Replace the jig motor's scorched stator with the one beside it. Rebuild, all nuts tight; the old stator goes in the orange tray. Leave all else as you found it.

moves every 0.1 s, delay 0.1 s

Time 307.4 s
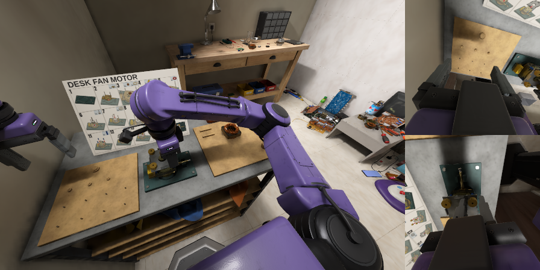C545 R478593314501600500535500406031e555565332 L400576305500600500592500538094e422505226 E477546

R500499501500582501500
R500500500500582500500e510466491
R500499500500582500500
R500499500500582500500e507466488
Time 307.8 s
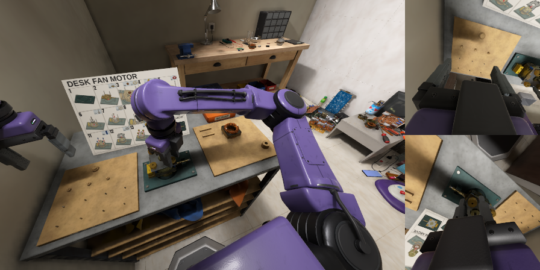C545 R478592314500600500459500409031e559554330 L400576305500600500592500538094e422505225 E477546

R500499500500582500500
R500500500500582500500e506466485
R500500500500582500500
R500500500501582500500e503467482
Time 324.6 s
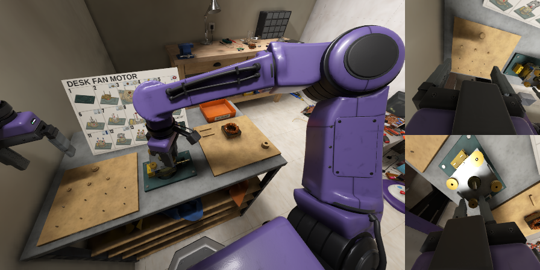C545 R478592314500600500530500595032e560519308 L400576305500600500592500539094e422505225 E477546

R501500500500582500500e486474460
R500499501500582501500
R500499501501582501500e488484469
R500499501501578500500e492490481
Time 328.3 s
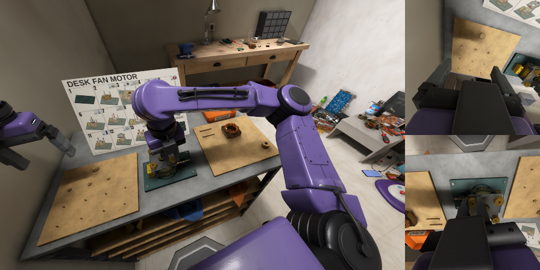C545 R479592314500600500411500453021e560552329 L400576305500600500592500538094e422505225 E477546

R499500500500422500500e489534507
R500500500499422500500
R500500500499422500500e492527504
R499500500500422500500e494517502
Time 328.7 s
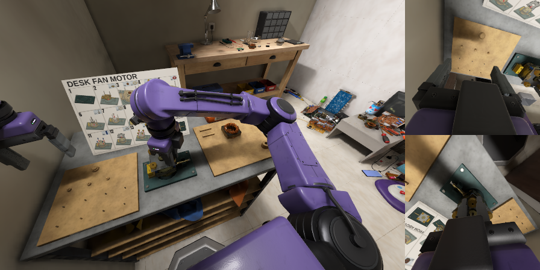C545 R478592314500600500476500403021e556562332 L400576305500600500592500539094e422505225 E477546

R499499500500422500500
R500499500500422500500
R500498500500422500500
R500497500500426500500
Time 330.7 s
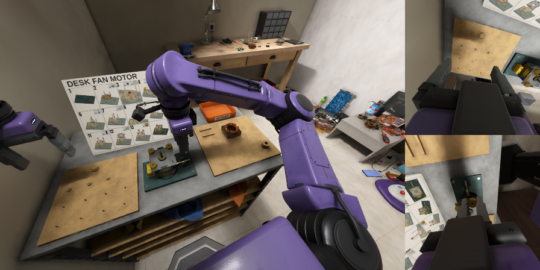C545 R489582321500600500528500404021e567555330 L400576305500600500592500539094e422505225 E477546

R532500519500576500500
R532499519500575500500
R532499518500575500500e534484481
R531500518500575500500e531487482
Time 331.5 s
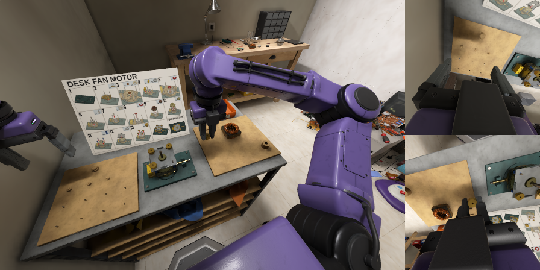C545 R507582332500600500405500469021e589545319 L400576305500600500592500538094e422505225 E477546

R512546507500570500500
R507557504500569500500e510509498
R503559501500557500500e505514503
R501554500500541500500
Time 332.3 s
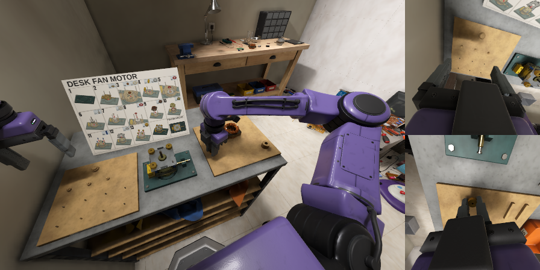C545 R513610335500600499440501580021e595550318 L400576305500600500592500538094e422505225 E477546

hold
hold
R500502500500500500500
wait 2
R500502500500500500511
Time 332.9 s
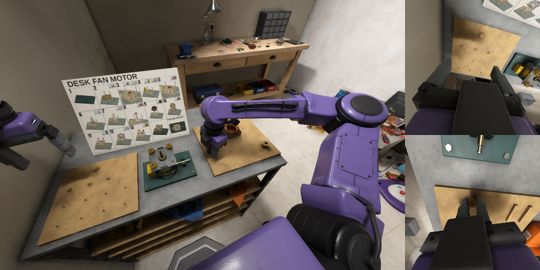C545 R513612335500600500441500580021e595550318 L400576305500600500592500538094e422505226 E477546

hold
hold
hold
R500497499500501500500
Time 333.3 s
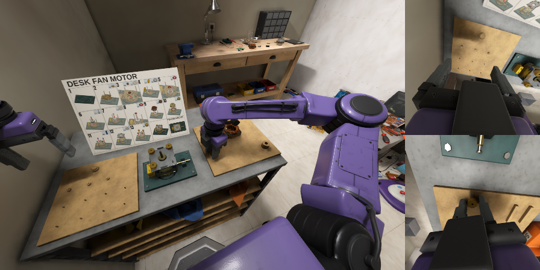C545 R513612335500600500441500580032e595551318 L400576305500600500592500538094e422505225 E477546

R500485500500506500500
R500469500500514500500
R500451500500527500500
R499439500500539500500e495467486
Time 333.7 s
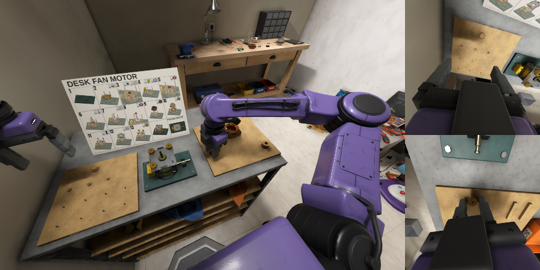C545 R513610335500600500443500582032e595549317 L400576305500600500592500538094e422505225 E477546

R494437498500549500500e490461484
R487443497500556499500e483458484
R477458495500563499500e473456485
R468473493500569500500e465456485
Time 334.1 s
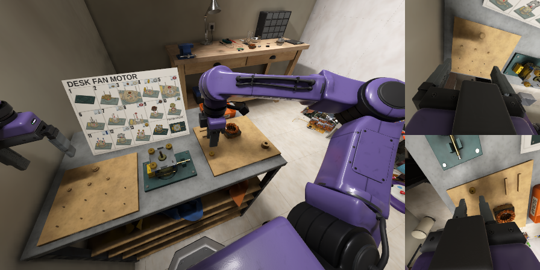C545 R512590335500600500489500599032e593538313 L400576305500600500592500538094e422505225 E477546

R459486491500574500500e457457484
R454494490500576500500e451458482
R451498489500577500500e445461479
R449499489500577501500e443464476
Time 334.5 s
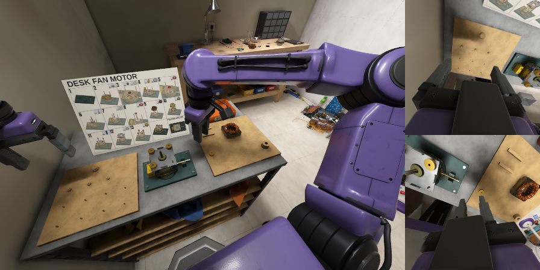C545 R502584333501600500553500585032e580524308 L400576305500600500592500538094e422505225 E477546

R449500489501577501500e440468472
R449500489501577501500e439473469
R449500489501577501500e437479467
R448500489501577501500e437485466
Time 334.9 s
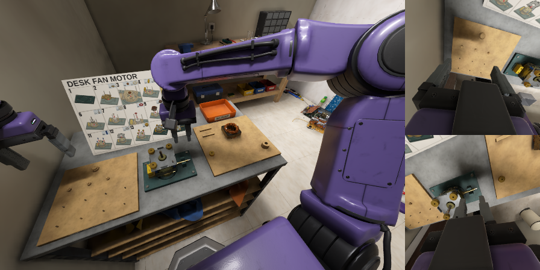C545 R485583329501600500600499507032e561513300 L400576305500600500592500539094e422505225 E477546

R448500489500577501500e437491465
R449502489500577501500e439497466
R455508490500572501500e445503469
R463516492501564501500e453506474
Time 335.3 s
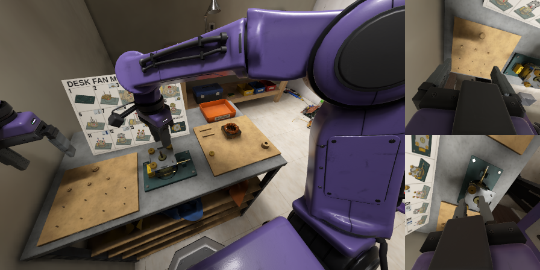C545 R469583326501600500572499430032e541509289 L400576305500600500592500539094e422505225 E477546

R476524495501546501500
R488527497500527501500
R496521499
R500513500500504500500
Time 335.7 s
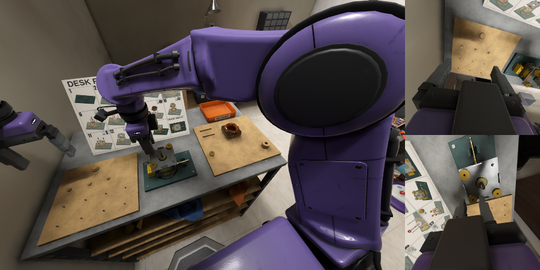C545 R459589324500600500522500402032e529511283 L400576305500600500592500539094e423505226 E477546

R500505500
hold
hold
hold
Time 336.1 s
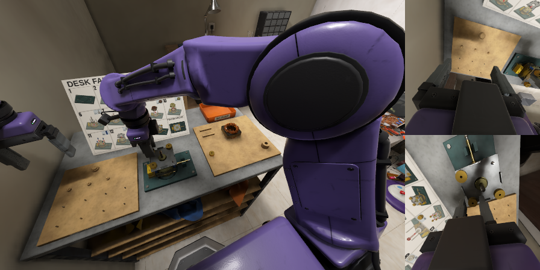C545 R459592324500600500518500402032e528511283 L400576305500600500592500538094e422505225 E477546

R500500500500500500469
hold
hold
hold
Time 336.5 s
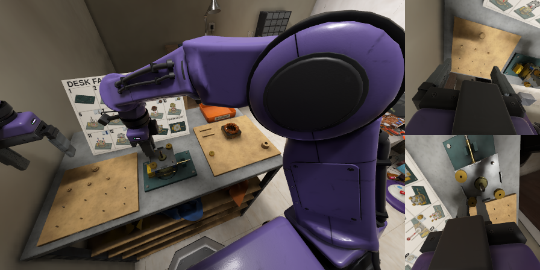C545 R459592324500600500518500402021e527511283 L400576305500600500592500538094e422505225 E477546

R500500500500496500500
R500500500500476500500
R500500500500453500500
R500500500500434500500e518505530
R500500500499425500500
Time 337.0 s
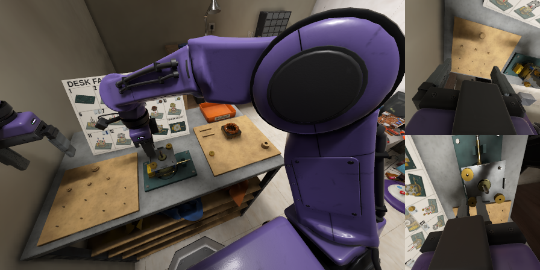C545 R459592324501600500545500411021e529512285 L400576305500600500592500538094e422505226 E477546

R500500500499422500500
R500500501499421500500e519514537
R500500501499421500500
R500500501499421500500
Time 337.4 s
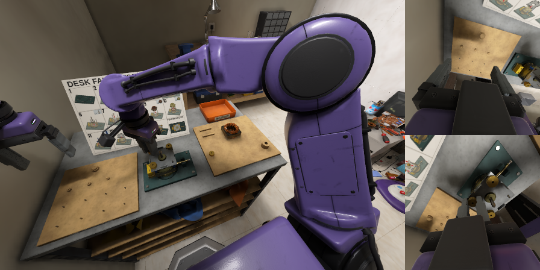C545 R459592323500600500593500464021e534514295 L400576305500600500592500538094e422505225 E477546

R500500501499421500500e514521535
R499500501499421500500
R499500501500421501500e512526533
R499500500500421501500
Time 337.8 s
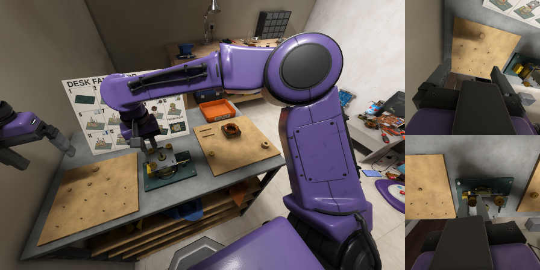C545 R459592324501600500582499557021e539520306 L400576305500600500592500538094e422505225 E477546

R499500500499421501500e509529529
R499500500499421500500
R499500500499421500500e504531526
R499500499499421500500
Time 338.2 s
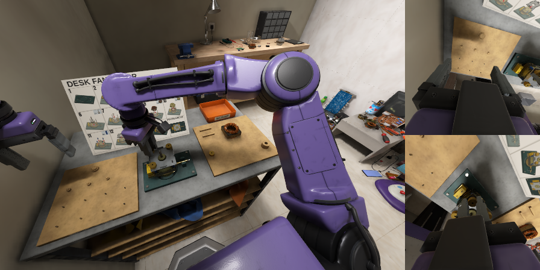C545 R459592324501600500510500599021e542528315 L400576305500600500592500538094e422505225 E477546

R499500499499421500500e502533522
R499500499499421500500
R499500499499421500500e499534518
R499500499499421500500
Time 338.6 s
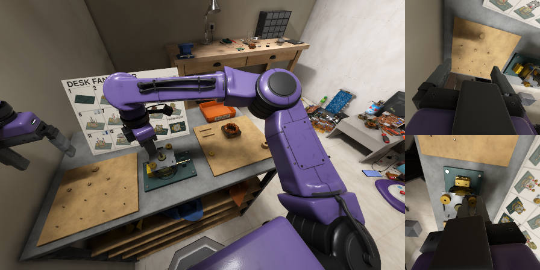C545 R459592324501600501431500573021e543538322 L400576305500600500592500538094e422505225 E477546

R499500498499421500500e497534514
R499500498499421500500
R500500498499421500500e494535511
R500500498499421500500
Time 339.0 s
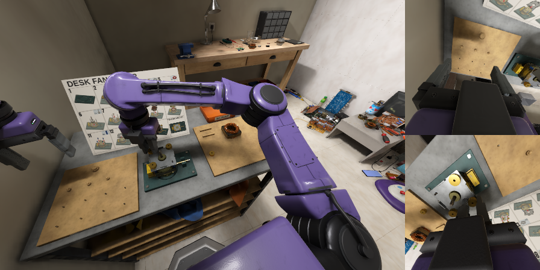C545 R459592324500600500400500495021e542548326 L400576305500600500592500538094e422505225 E477546

R500500499499420500500e493537508
R500500499499420500500
R500500499499420501500
R500500499499421501500e493522502
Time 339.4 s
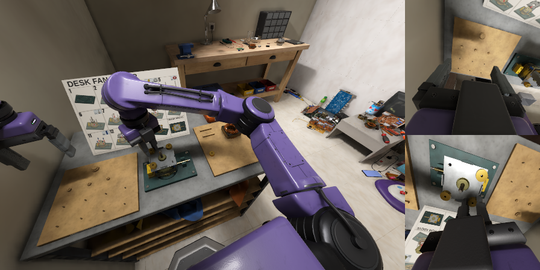C545 R459592324501600500439501421021e540559329 L400576305500600500592500538094e422505225 E477546

R501500499499421501500e495515501
R501500499500421500500e498511501
R501500500500421500500
R501500500500421500500
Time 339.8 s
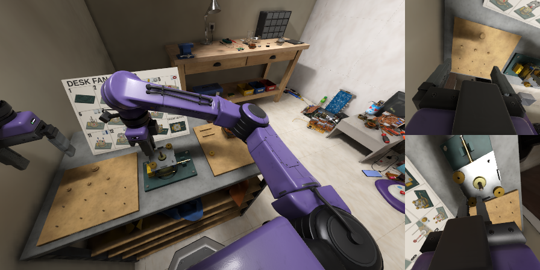C545 R459592324500600500520500402021e538565330 L400576305500600500592500539094e423505225 E477546

R501500500500421500500
R501500500500425500500
R500500500500444500500
hold
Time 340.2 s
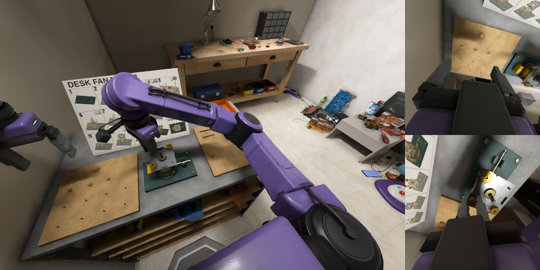C545 R459593324500600500586500449021e536572329 L400577305500600500592500538094e422505225 E477546

hold
hold
hold
hold
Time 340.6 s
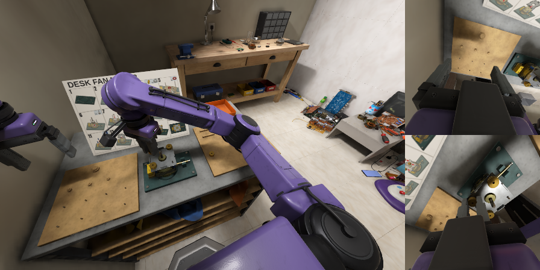C545 R459593324500600500594500466021e535574329 L400576305500600500592500538094e422505226 E477546

R500500500500505500511
R500500500500514500500
R500500500500533500500e503491501
R500500500500553500500
R500500500500567500500e507478501
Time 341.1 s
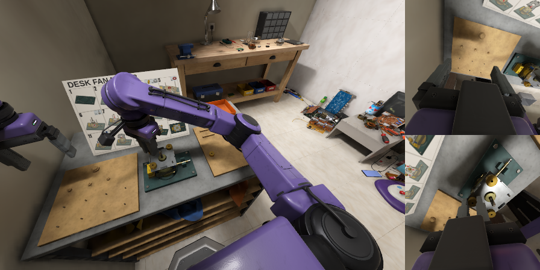C545 R459593324500600500591500459021e535573329 L400576305500600500592500538094e422505225 E477546

R500500500500574500500
R500500500500576500500
R500499500500577500500e510468498
R500499500500577501500
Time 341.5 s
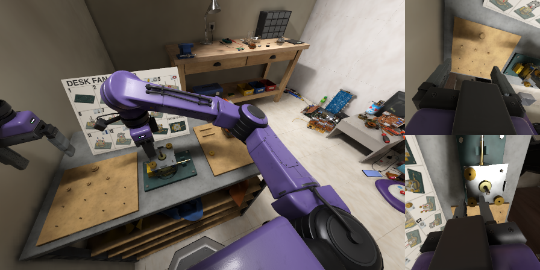C545 R459592323500600500534500406032e538564329 L400575305500600500592500539094e422505225 E477546

R500499500500577501500e509470496
R500500501500577500500
R500500501500578500500e507470493
R500500500500578500500
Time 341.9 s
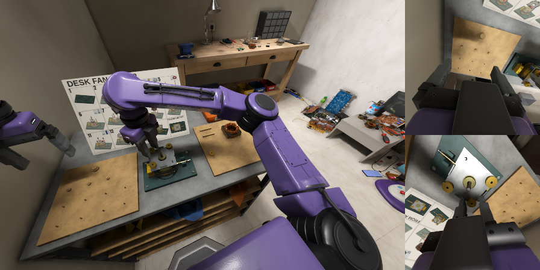C545 R459592323500600500462500408032e541554328 L400576305500600500592500538094e422505225 E477546

R500499500500577500500
R500499500500577500500e504469487
R500499500500577500500
R500500500500577500500e502471485
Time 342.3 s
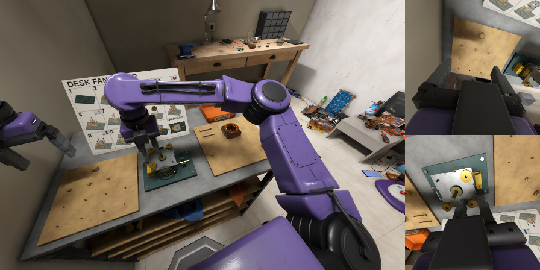C545 R459592324500600500403500477032e542544325 L400576305500600500592500538094e422505225 E477546

R500499500501577500500
R501500500500577500500e500471482
R501499500500578500500
R500500500500578500500e497473479
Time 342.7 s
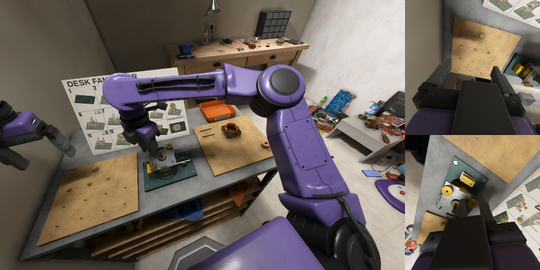C545 R459592323500600500418500557032e543534320 L400576305500600500592500538094e422505225 E477546

R500499500500577500500
R500499501500577500500
R500499501500577500500e492475473
R500500501500577500500
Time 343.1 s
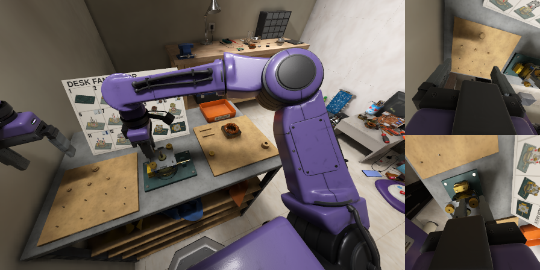C545 R459592323500600500488500599032e541526312 L400576305500600500592500538094e422505225 E477546

R500500500500577500500
R500500500500577500500e488479469
R500499500500578500500
R500499500500578500500
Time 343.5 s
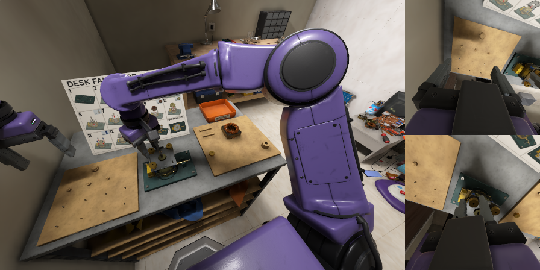C545 R459592323500600500566500575032e538518303 L400576305500600500592500539094e422505225 E477546

R500499501500578500500e485486467
R500499501501577500500
R500500501501573500500
R500500500500554500500
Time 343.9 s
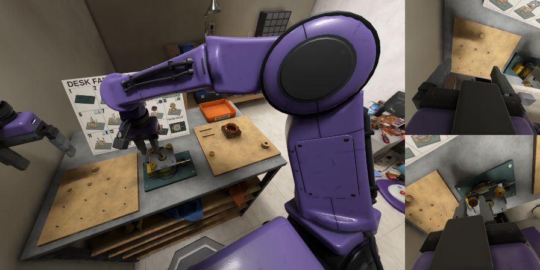C545 R459592324500600500599500510032e533513292 L400576305500600500592500538094e422505225 E477546

R500500500500531500500
hold
hold
hold
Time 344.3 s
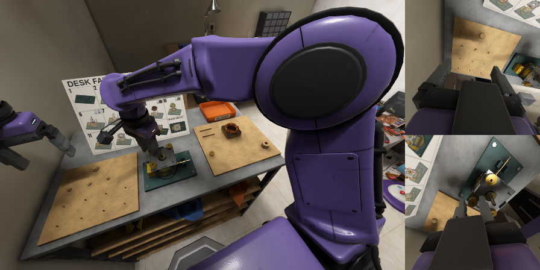C545 R459592324500600500589500455032e530512286 L400576305500600500592500538094e422505226 E477546

hold
R500499499500500500469
hold
hold
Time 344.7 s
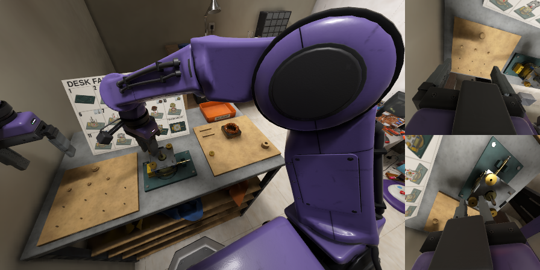C545 R459592324500600500589500454030e529512286 L400576305500600500592500538094e422505225 E477546

R500500500
R500500500500496500500
R500500500500476500500
R500500500500453500500e512506524
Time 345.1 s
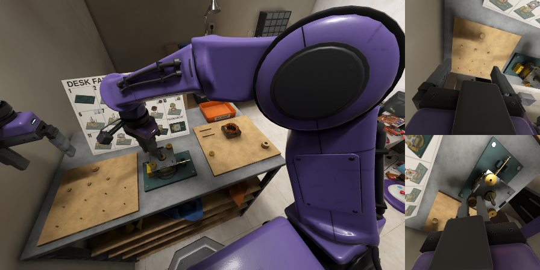C545 R459592324500600500590500456021e530512286 L400576305500600500592500538094e422505225 E477546

R500500500500435500500
R500500500500426500500
R500500500499423500500e517515536
R500500500499422500500
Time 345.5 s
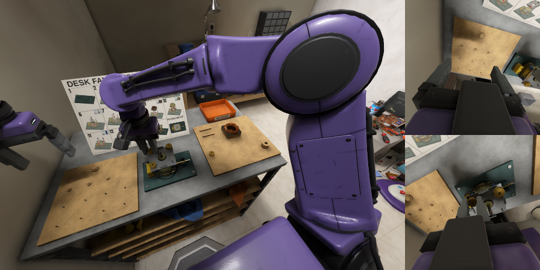C545 R459592323500600501598500521021e534513293 L400576305500600500592500538094e422505225 E477546

R499500500499422500500e514520536
R499500500500422500500
R499500500500422500500e511524534
R499500500500421500500
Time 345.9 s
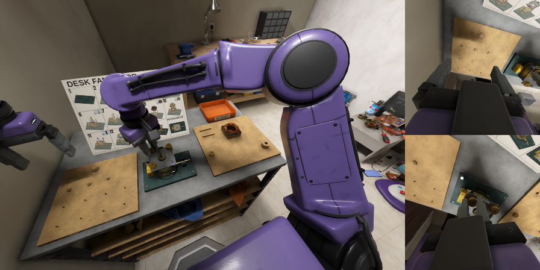C545 R459592323500600500548500588021e538519304 L400576305500600500592500538094e422505225 E477546

R499500500499421500500
R499500500499421500500e507529528
R499500499499422500500
R499500499499422500500e505532525
